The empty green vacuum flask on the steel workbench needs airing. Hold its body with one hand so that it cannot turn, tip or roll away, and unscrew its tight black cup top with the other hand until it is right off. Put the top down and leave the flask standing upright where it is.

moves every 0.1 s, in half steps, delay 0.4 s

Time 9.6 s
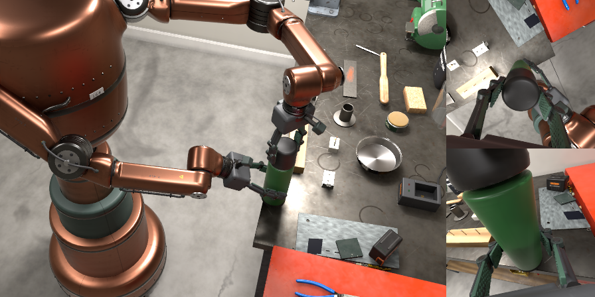C552 R552820467587550507508500400072e410772453 L552781467498600500420498439071e538726552

L502500501503366497500
L501500503503368497500e500510496
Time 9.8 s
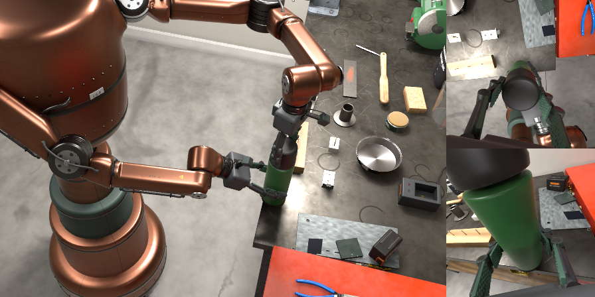C552 R552820467587550507508500400072e410772453 L552780467499600499450499414071e538727553

L501500503503368497500
L501500503501368498500
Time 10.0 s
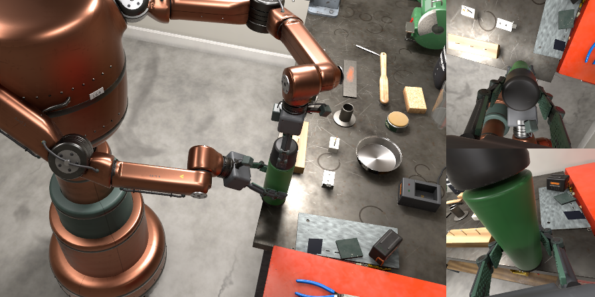C552 R553820468586550507508500400072e410772453 L553780467499600499487499401071e538727552

L502500501501368498500
L502500501501368498500
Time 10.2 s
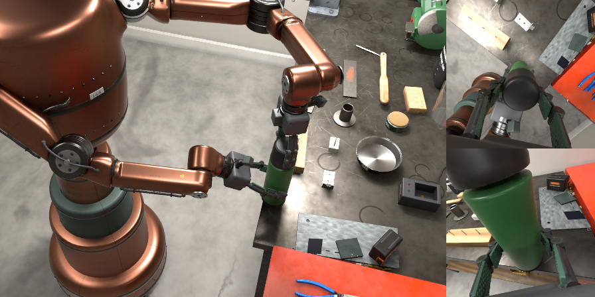C552 R553820468586550507508500400072e410772453 L553780467499600500536500407071e538728552

L502500501501374498500
L502500501501402498500
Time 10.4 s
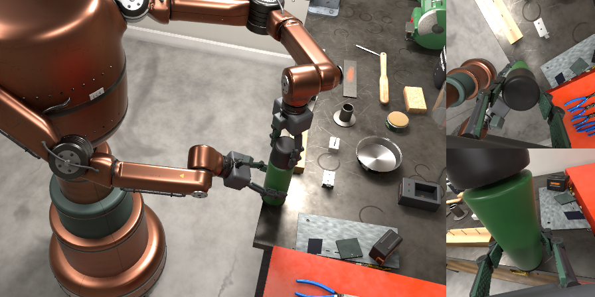C552 R553820468586550507508500400072e410772453 L553780467499600500562500421071e538728552

L502500501499440497514
L502500501499480497513
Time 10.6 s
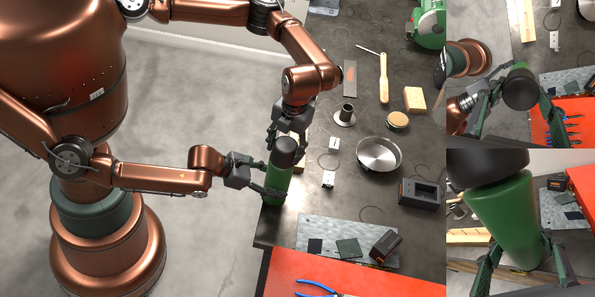C552 R553820468586550507508499400072e410772453 L553780468499600500592501460071e538729552

L500500500499506497500
L498498499499526497500
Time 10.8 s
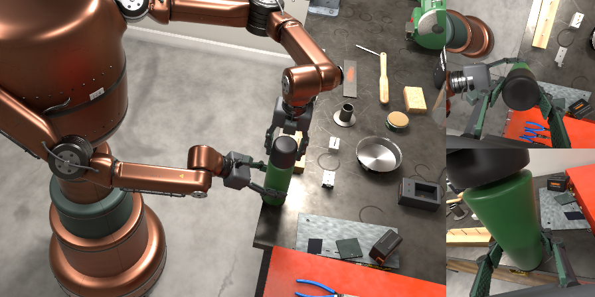C552 R552820468587550507508499400072e410772453 L553780467499600500599501486071e538729551

L498498499501542498500
L498498499500572500500
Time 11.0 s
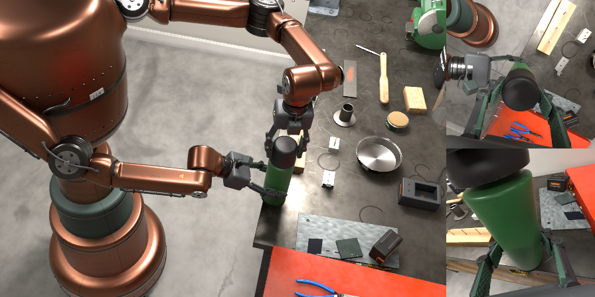C552 R552820468587550507508500400072e410772453 L553780468499600500600501503075e538730551

L500498500500598500500
L498498499500618500500
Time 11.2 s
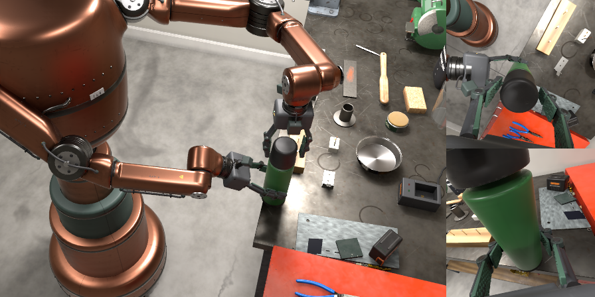C552 R552820467587550507508500400072e409772453 L553780468500600500600500497085e538730552

L499500502500624500500
L497500501500626500500e500500500
